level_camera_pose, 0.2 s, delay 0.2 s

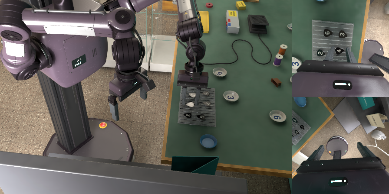R -53 726 682, 0 100 0, -68 0 -74, 110. L 165 909 872, -4 95 -31, -99 0 14, 37. Base. Camera 935, 0 71 70, 100 1 0
R487682421500600500432500426110 L541727468496595469401500514037 B500500500

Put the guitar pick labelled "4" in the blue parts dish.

L541729468
